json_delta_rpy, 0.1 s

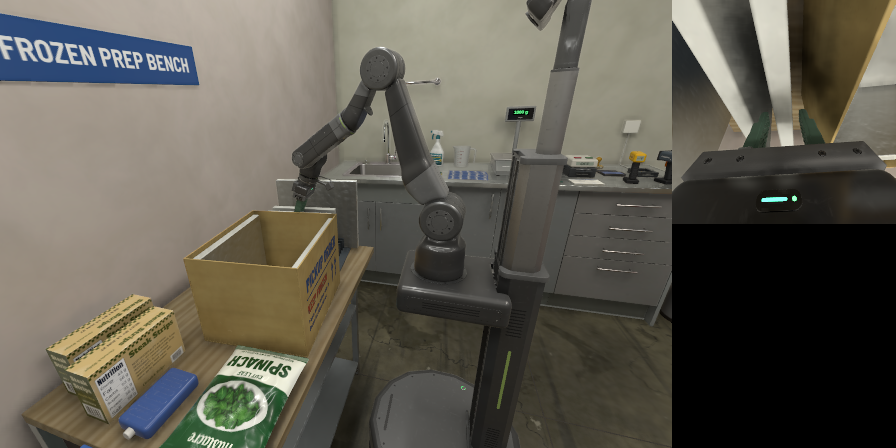R 578 -105 255, 34 3 -94, -8 100 0, 42. Base. Camera 60 890 650, 32 -87 -38, -94 -33 -5

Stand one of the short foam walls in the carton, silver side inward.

{"arm": {"position": {"x": -0.3, "y": -0.7, "z": -0.8}}}
